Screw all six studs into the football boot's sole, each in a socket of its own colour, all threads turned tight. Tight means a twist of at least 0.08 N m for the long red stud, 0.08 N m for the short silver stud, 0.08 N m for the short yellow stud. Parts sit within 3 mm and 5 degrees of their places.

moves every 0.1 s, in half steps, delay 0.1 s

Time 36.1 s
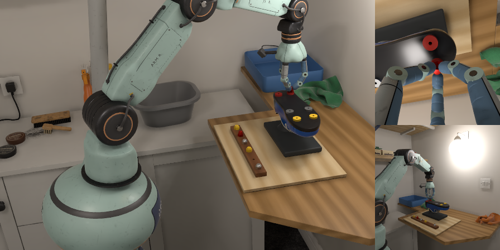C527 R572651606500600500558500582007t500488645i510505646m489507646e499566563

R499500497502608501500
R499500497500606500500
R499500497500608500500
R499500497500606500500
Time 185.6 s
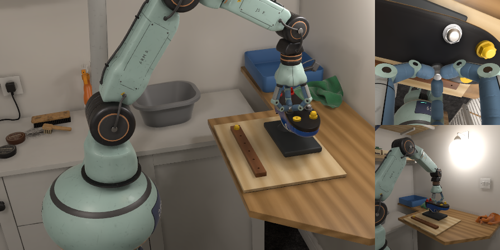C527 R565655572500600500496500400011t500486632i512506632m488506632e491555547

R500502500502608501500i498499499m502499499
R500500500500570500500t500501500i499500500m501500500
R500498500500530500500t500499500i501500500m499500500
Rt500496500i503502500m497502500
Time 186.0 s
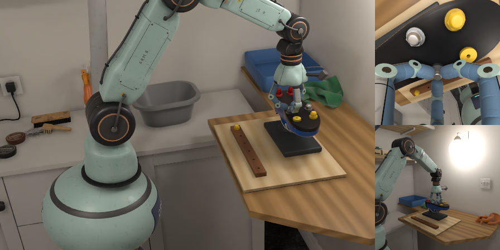C527 R565655572500600500423500436011t500486632i512506632m488506632e491555547

hold
Rt500498500
Rt500499500
R500500500498492499500t500499501i501501501
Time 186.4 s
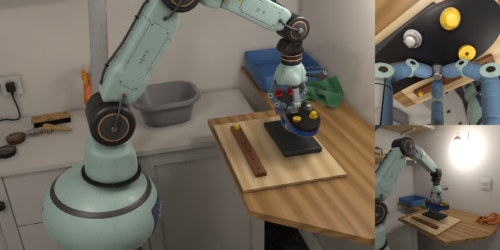C527 R565655572500600500421500439018t500483632i515508632m485508632e491555547

R500500500498452499500
R500500500500410500500
R500500500500388500500m499501500
R501500498500384500500
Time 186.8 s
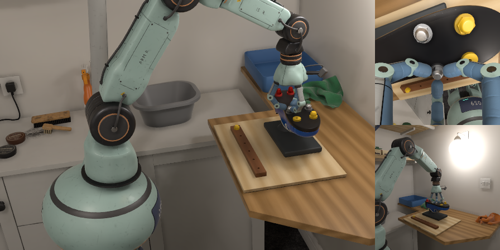C527 R565655572500600500438500421019t500482633i515509632m485508632e490554547

R500500500499384502500
R500500500499384502500
R502500501500384500500
R500500500500386500500
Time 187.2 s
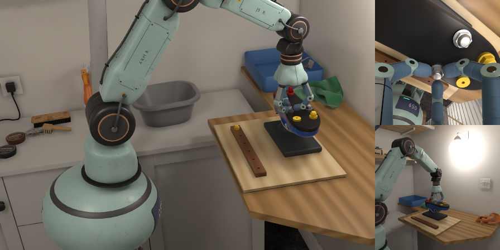C527 R565655572500600500521500402020t500482633i515509633m484509632e491555547

R500500500500386500500
R500500500500388500500
R500500500498386499500
R500500500498384499500
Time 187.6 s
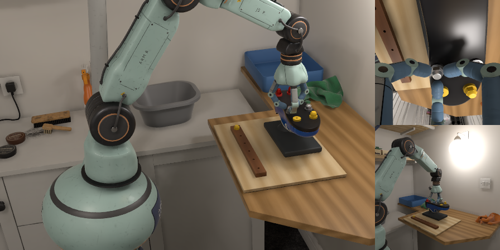C527 R565655572500600500593500463020t500482633i515509633m484509632e491554547

R500500500499386502500
R500500500499386502500
R500500500500384500500
R500500500500384500500
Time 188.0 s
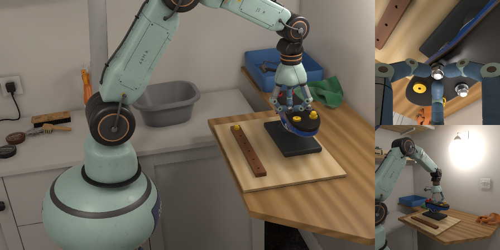C527 R565655572500600500588500547020t500482633i515509633m484509632e491555547

R500500500498386499500
R500500500498386499500
R500500500499382502500
R500500500499384502500
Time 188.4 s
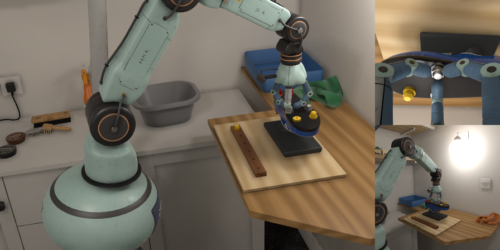C527 R565655572501600500520500598020t500482633i515509633m484509632e490554547

R500500500498386499500
R500500500498386499500
R500502500500384500500
R500504500500394500500t500505500i496498500m504498501
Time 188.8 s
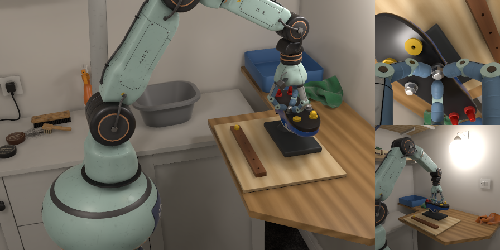C527 R565655572500600500446500584020t500482633i515509633m484509632e491554547

R500502500500428500500
R500500500500468500500t500505500i495498500m504498500
Rt500505500i499500500m505497500
Rt500501499i498498498m503499498
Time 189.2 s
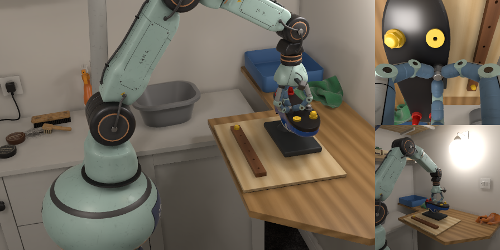C527 R565655572500600500406500534013t500486633i513508633m487508633e491555547

Rt500502497i495497496m505497496
Rt500502497i494496496m505497495
R500500500500508500500t500502498i496497497m504498497
R500500500500548500500i497498498
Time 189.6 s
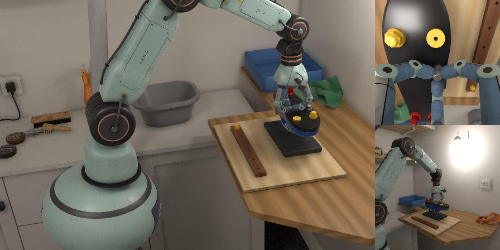C527 R565655572500600500406500535011t500487632i512507632m488507632e491555547

R500500500500592500500m503498498
R501500498500612500500i496498498
R501500498500616500500i495498497m504497497
R500500500500616500500t500503499
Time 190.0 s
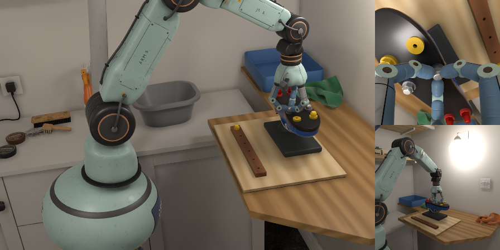C527 R565655572500600500449500586012t500487632i512507632m488507632e491555547

R500500500500616500500
R500500500501614498500t500503498
R502502501501614498500i495497496
R502502501502616501500
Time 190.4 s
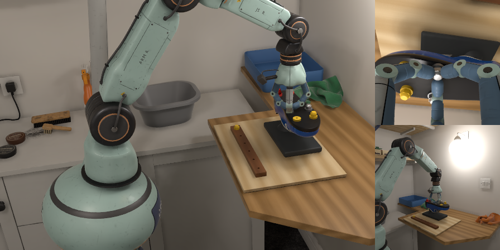C527 R565655572501600499533500594011t500487632i512507632m488507632e490554547

R503500499502614501500
R501500498501614498500
R501502498501616498500
R501502498502614501500
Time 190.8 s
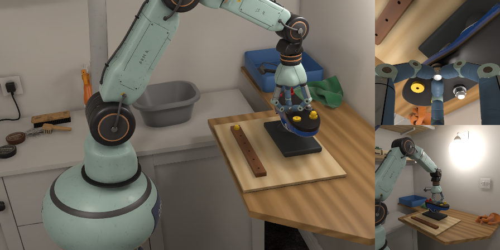C527 R565655572500600500594500535011t500486632i512506632m488507632e491555547

R501500498502616501500
R501500498500616500500
R501502498500616500500
R501502498501614498500
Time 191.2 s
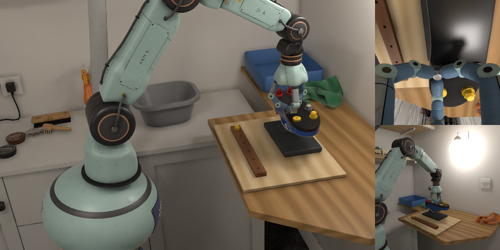C527 R565655572500600500587500451011t500486632i512506632m488507632e491555547

R501502498501616498500
R500502500500614500500
R500502500500614500500
R501502498500616500500
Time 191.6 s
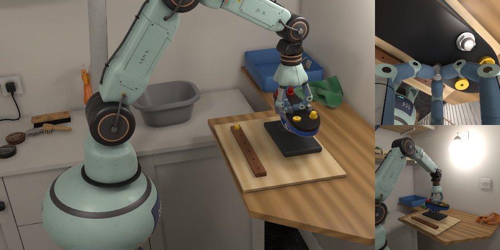C527 R565655572500600500519500402011t500486632i512506632m488506632e491555547

R501502498501616498500
R500502500501614498500
R500500500500606500500t500503499i496498498m503499498
R500500500500570500500t500501500i499499500m501500500
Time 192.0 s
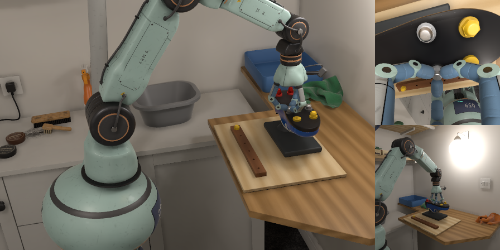C527 R565655572500600500445500416011t500486632i512506632m488506632e491555547

R500498500500530500500t500499500i501501500m499500500
R500498500500508500500t500496500i503502500m497501500
R501500498500502500500
Ri502501500
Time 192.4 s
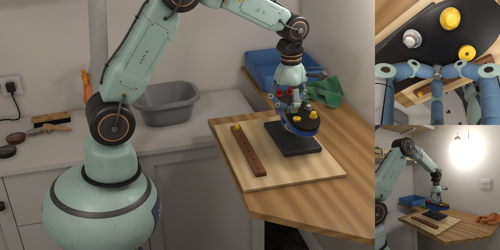C527 R565655572500600500421500439015t500484632i513507632m486507632e491555547

Ri502501500m499501500
R500498500500492500500m499501500
R500498500500452500500i501501501
R502500501500408500500
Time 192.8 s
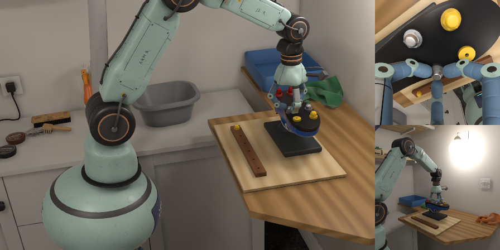C527 R565655571500600500425500433019t500482632i515509632m484508632e491555547

R500500500500388500500m500501501
R500500500500386500500
R500500500500386500500
R500500500499382502500
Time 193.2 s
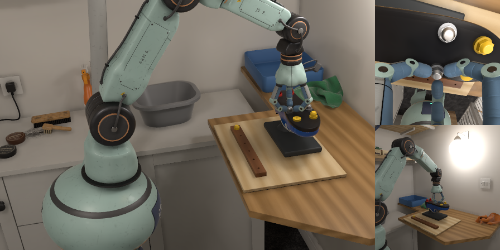C527 R565655572500600500499500400020t500482632i516509633m484509633e491554547

R500500500499384502500
R500500500500384500500
R500500500500384500500
R500500500500384500500
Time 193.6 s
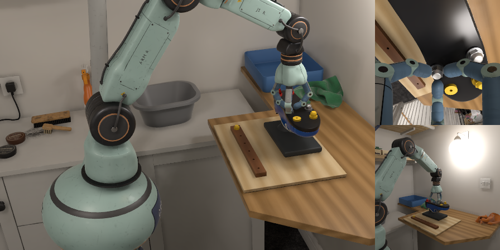C527 R565655572500600500576500435020t500482632i516509633m484509633e491555547

R500500500500384500500
R500500500498386499500
R500500500498384499500
R500500500499386502500
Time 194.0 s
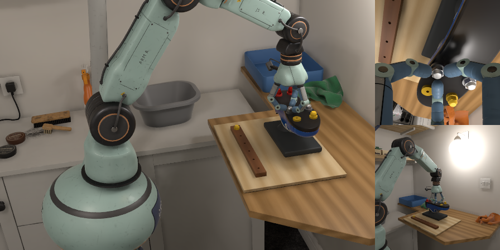C527 R565655572501600500599499516020t500482632i516509633m484509633e490554547

R500500500499384502500
R500500500500384500500
R500500500500384500500
R500500500497386501500
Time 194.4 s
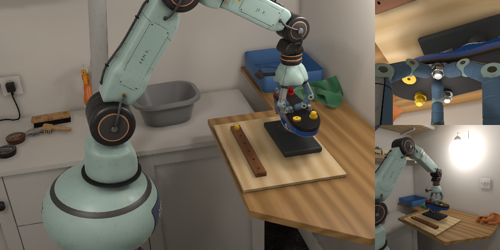C527 R565655572500600500550500586020t500482632i516509633m484509633e491554547

R500500500497386501500
R500500500500384500500
R500500500500384500500
R500500500500384500500
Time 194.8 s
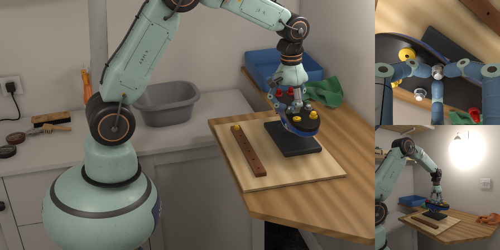C527 R565655571500600500466500594020t500482632i516509633m484509633e491555547

R500502500500384500500
R500504500500392500500t500505501i496497500m505497500
R500504500498430499500
R500502500498472499500i495497500
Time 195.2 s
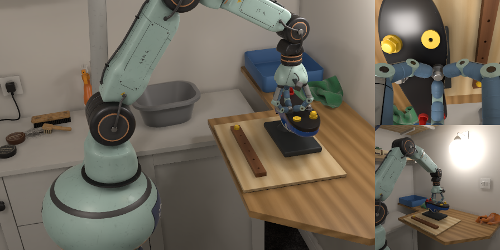C527 R565655572500600500409500540016t500484633i514508633m486508633e491555547

R500500500500492500500i499500500m500500499
Rt500502498i496498497m505497497
Rt500505496i492496494m509495494
Rt500505496i492495494m509495494
R500500500500506500500
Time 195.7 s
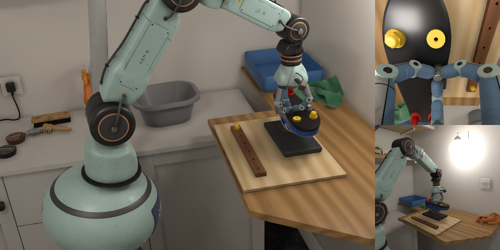C527 R565655572500600500406500534012t500487632i512507632m487507633e491555547

R500500500500542500500i493496495
R500500500500582500500
R500500500500600500500m509496494
R500500500500604500500t500505496i491495494m510495493
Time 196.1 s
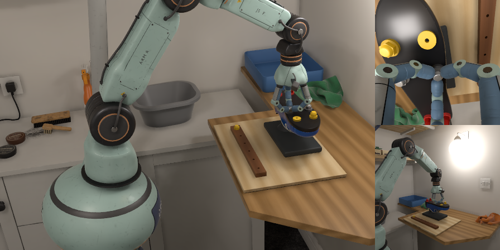C527 R565655572500600500421500562011t500487632i512507632m488507633e491555547

R500502500500604500500t500506496i490495493m511495493
R500502500500602500500m511494492
R502502501501602498500i490494493
R502502501501602498500
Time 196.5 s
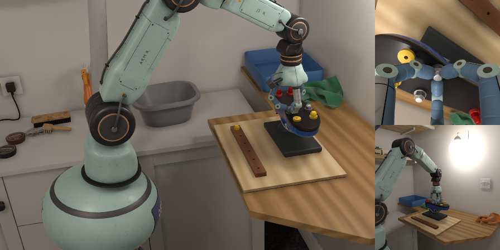C527 R565656572500600499488501599011t500487632i512507632m488507633e491555547

R502502501502604501500
R502502501502604501500
R502502501500604500500
R501502498501602498500
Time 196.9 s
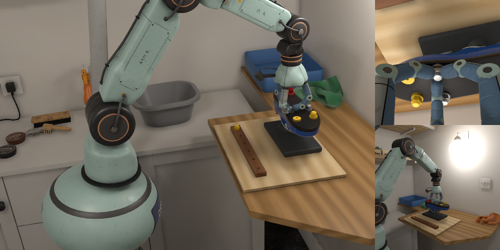C527 R565656572500600500561500579011t500487632i512506632m488506632e491555547

R501502498501604498500
R503502499500604500500
R503502499500604500500
R501502498501602498500
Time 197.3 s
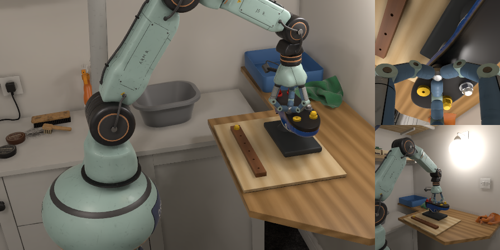C527 R565656572500600500599500513011t500487632i512506632m488506632e491555547

R501502498501602498500
R501502498500600500500
R501502498500572500500
R501502498500542500500
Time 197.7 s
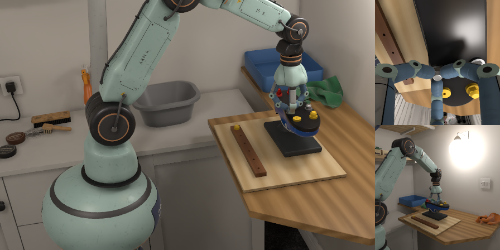C527 R565656572500600500580500440011t500487632i512506632m488506632e491555547

R501502498500530500500
R501502498500528500500t500507496m511496493
R501502498500526500500
R501502498500526500500
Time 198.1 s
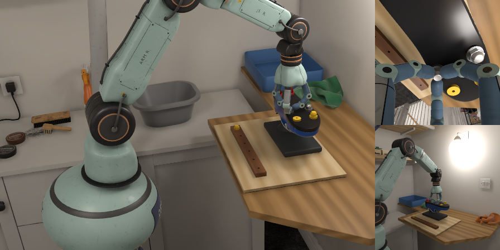C527 R565656572500600500561500420011t500487632i512506632m488506632e491555547

R501502498501526498500
R501502498501526498500
R501502498500528500500
R503502499500526500500
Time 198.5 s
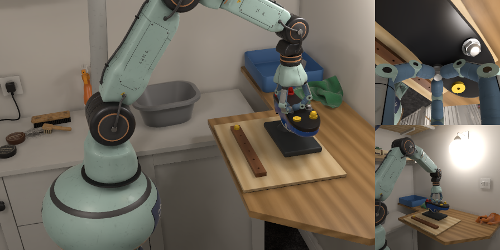C527 R565656572500600500546500411011t500486632i512506632m488506632e491555547

R503502499500518500500
R501502498500512500500
R501502498500510500500
R503502499500510500500
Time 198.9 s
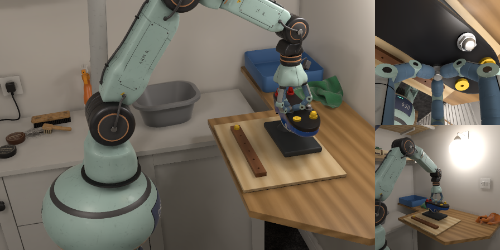C527 R565656572500600500529500404011t500486632i513506632m488507633e491555547

R503502499500510500500
R503502499500508500500
R503502499500508500500
R503502499500510500500
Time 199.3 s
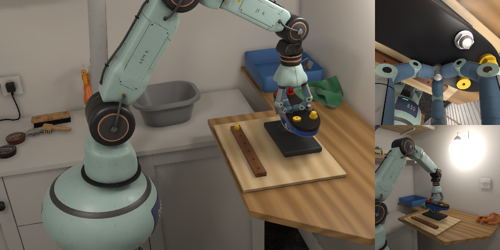C527 R565656572500600500522500403012t500486632i513506633m488507633e491555547

R502500501500496500500i488496492m510494493
hold
hold
hold
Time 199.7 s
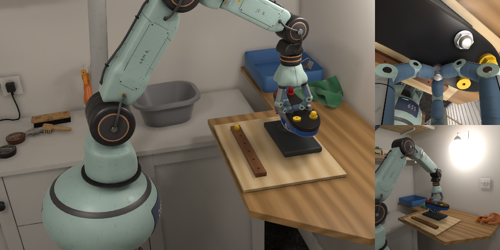C527 R565656572500600500522500403011t500486632i513506633m488507633e491555547

hold
Rt500504497i494498496m505497496
R500498500500498500500t500499500i499500500m501500500
Rt500498500i502501500m498501500
R500498500500498500500t500495500i504502500m496502500
hold
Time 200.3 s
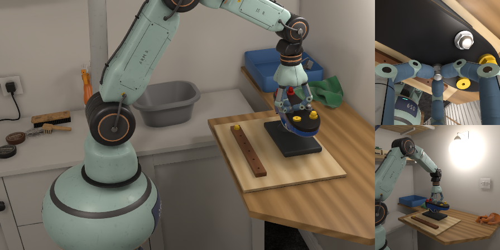C527 R565655572500600500523500403013t500485632i513506633m487508633e491555547

hold
R500490500t500497500i503503500m497502500
R500480500500496500500
R496468504500474500500
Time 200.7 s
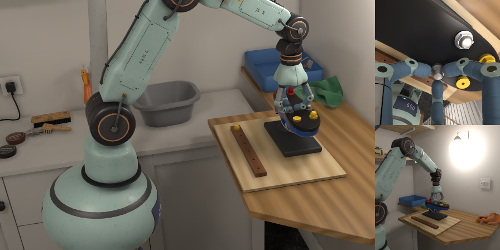C527 R565654572500600500524500403021t500481632i517508633m484509633e490554547

R486462511499446502500
R466466528499418502500
R446476545500398500500
R435488555500388500500
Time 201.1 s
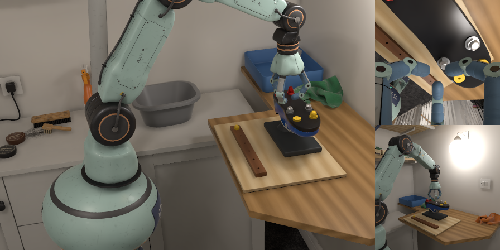C527 R563648574500600500551500414025t500480632i518510633m482510633e486552547

R431500557499388502500
R434512556499388502500
R437522555499388502500
R437534554499386502500
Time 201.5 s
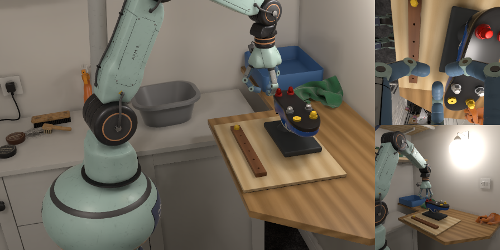C527 R547647587500600500600499491025t500480632i518510633m482511633e478548549

R442544549501388503500
R448556546501386503500
R455564540502386501500
R464574531500386500500
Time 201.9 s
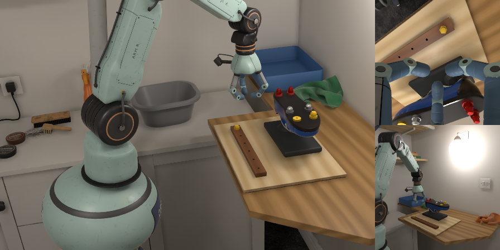C527 R534656598500600499572500570025t500480632i518510633m482511633e476548553

R473578522500390500500
R485568513500410500500
R492558507500432500500
R495542502500462500500
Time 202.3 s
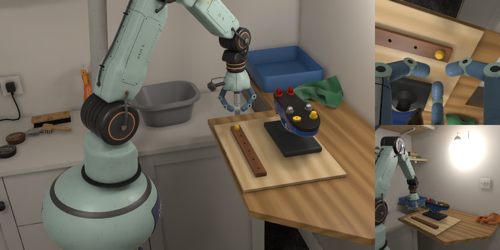C527 R529670604500600500508500600025t500480632i518510633m482511633e480552559

R497528501502488501500
R500514500
hold
R500500500
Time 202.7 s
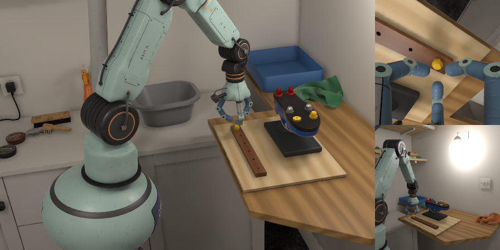C527 R528679604500600500483500599025t500480632i518510633m482511633e483554562

hold
R500502500
R500514500
R500528500
R500530500
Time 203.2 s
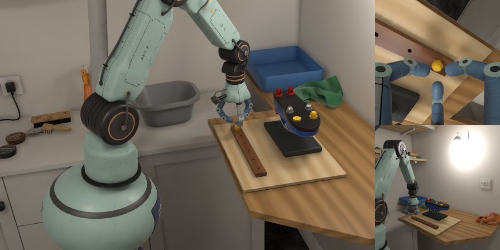C527 R528681604500600500484500599025t500480632i518510633m482511633e484555562

R500524500
R500516500
R500510500
R500506500
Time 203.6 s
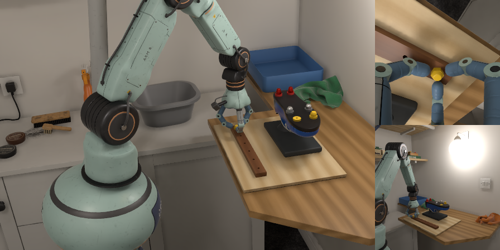C527 R528686604500600500484500599025t500480632i518510633m482511633e487557564

hold
hold
Rt500505500i496498500m504497500
hold
Rt500505500
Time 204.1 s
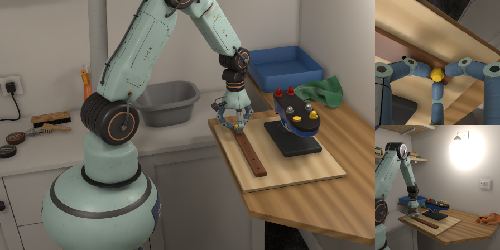C527 R528686604500600500484500599021t500482632i517510632m484509632e487557564

Rt500503500i496498500m504498500
Rt500499500i499499499m502499499
Rt500501499i496498498m504498498
Rt500502498i496497497m504498497
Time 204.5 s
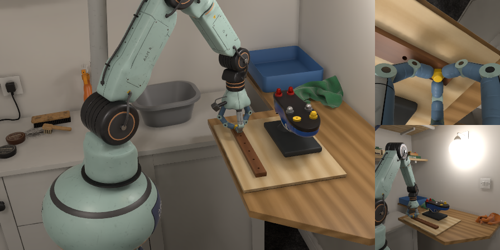C527 R528686604500600500484500599015t500485632i514508632m487507632e487557564

Rt500503499
Rt500503499i496498498m504498498
hold
hold
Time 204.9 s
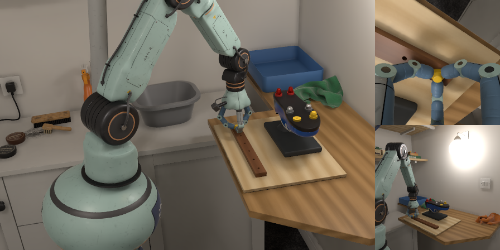C527 R528686604500600500484500599013t500486631i513507631m488507631e487557564

R500494500
R500486500
R500470500
R504452497498498499500
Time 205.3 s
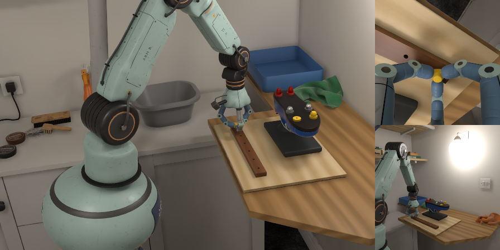C527 R528684604500600500484500599013t500486632i513507631m488507632e486557564

R506434492498488499500
R513422484500478500500
R525416472499466502500
R537416462499456502500
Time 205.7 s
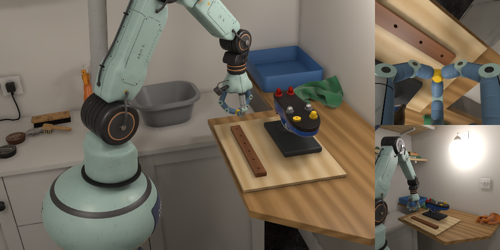C527 R530669602500600500472500596013t500486632i513507631m488507632e480551558

R547424452500452500500
R554436442500452500500
R560448434498452499500
R563462433498452499500
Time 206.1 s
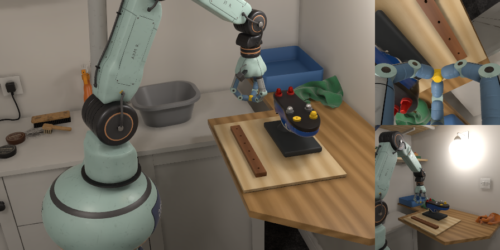C527 R540653590500600501440499580013t500486632i513507631m488507632e476547550

R566472430498452499500
R569482429498452499500
R570490428497452501500
R567498428498450499500
